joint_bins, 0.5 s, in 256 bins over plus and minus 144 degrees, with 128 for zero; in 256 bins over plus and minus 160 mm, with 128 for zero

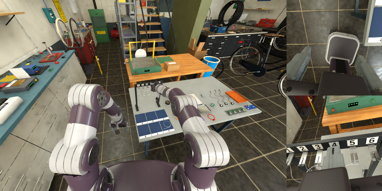R joints -3 23 55 48 -53 -19 48, 720 -100 329, 87 30 -39, 31 -95 -5, 2. L joints -5 20 26 114 0 21 5, 381 162 171, 0 0 -100, 0 -100 0, 94. Torso joints 779. Base. Camera 26 -2 858, 73 -2 -69, -2 -100 0

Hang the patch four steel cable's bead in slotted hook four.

128 129 127 127 128 128 128 0 128 128 128 128 128 128 128 255 128 128 128 128
